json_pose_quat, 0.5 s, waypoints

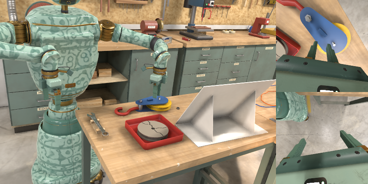R 410 -167 109, 0 0 -100, 99 16 0, 110. L 483 356 89, 0 0 -100, -47 88 0, 29. Base. Camera 1438 -412 622, -76 52 -40, 53 84 8
{"right": {"position": [0.410, -0.167, 0.109], "rotation": [0.001, 0.649, 0.761, 0.000], "gripper": 0.110}, "left": {"position": [0.483, 0.356, 0.089], "rotation": [0.001, 0.241, -0.971, 0.001], "gripper": 0.029}, "base": [0.000, 0.000, 0.000]}

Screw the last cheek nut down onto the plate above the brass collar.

{"left": {"position": [0.517, 0.441, 0.084], "rotation": [0.000, 0.640, -0.768, -0.003]}}
